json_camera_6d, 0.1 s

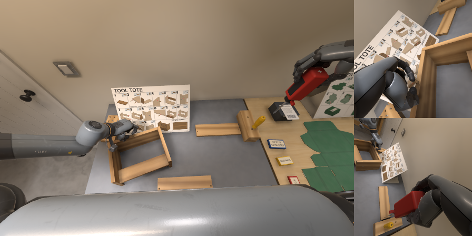R 404 -114 413, 3 51 86, -76 -54 36, 36, tips 10 20 123, 26 72 124, 6 73 124, -14 43 57. L -239 87 689, -1 52 85, -56 70 -44, 4, tips 17 -31 107, 25 -60 108, 6 -44 75, -13 -40 66. Base. Head -2 58. Camera 781, 0 -53 -85
{"right": {"position": [0.404, -0.114, 0.413], "rotation": [-0.648, 0.664, -0.373, -0.761, -0.543, 0.355], "gripper": 0.036, "thumb": [0.010, 0.020, 0.123], "index": [0.026, 0.072, 0.124], "middle": [0.006, 0.073, 0.124], "ring": [-0.014, 0.043, 0.057]}, "left": {"position": [-0.239, 0.087, 0.689], "rotation": [0.832, 0.479, -0.281, -0.555, 0.704, -0.443], "gripper": 0.004, "thumb": [0.017, -0.031, 0.107], "index": [0.025, -0.060, 0.108], "middle": [0.006, -0.044, 0.075], "ring": [-0.013, -0.040, 0.066]}, "base": [0.000, 0.000, 0.000], "head": [-0.043, 1.008]}

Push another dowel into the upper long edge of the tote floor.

{"right": {"position": [0.403, -0.115, 0.412], "rotation": [-0.648, 0.664, -0.373, -0.761, -0.542, 0.356], "gripper": 0.022, "thumb": [0.019, 0.062, 0.108], "index": [0.024, 0.049, 0.117], "middle": [0.006, 0.050, 0.114], "ring": [-0.013, 0.043, 0.057]}, "left": {"position": [-0.240, 0.090, 0.690], "rotation": [0.832, 0.478, -0.283, -0.555, 0.701, -0.448], "gripper": 0.005, "thumb": [0.017, -0.031, 0.107], "index": [0.025, -0.062, 0.110], "middle": [0.006, -0.043, 0.074], "ring": [-0.013, -0.040, 0.066]}, "base": [0.000, 0.000, 0.000], "head": [-0.043, 1.007]}
